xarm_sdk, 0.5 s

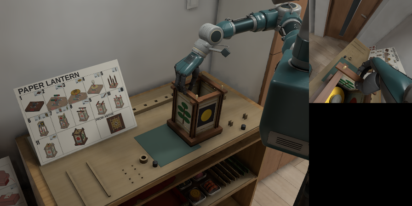R 423 -152 237, 2 2 -100, 45 89 2, 16, tips 16 30 125, 24 62 125, 6 61 125, -11 43 56, -22 42 51. Base. Camera 50 780 881, 39 -71 -58, -88 -48 0
arm.set_servo_cartesian([423.3, -152.2, 236.8, 178.6, 0.8, 153.3])
arm.set_gripper_position(144)
arm.move_thumb(15.6, 30.0, 124.5)
arm.move_index(24.2, 61.7, 124.9)
arm.move_middle(6.2, 61.0, 125.2)
arm.move_ring(-10.5, 43.0, 56.1)
arm.move_little(-22.3, 42.0, 50.9)
base.move(0.0, 0.0, 0.0)

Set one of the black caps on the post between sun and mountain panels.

arm.set_servo_cartesian([423.3, -152.2, 236.6, 178.6, 0.8, 153.3])
arm.set_gripper_position(281)
arm.move_thumb(15.6, 23.0, 124.5)
arm.move_index(24.1, 69.5, 125.0)
arm.move_middle(6.2, 70.0, 125.3)
arm.move_ring(-10.0, 40.3, 59.8)
arm.move_little(-21.3, 39.9, 55.6)
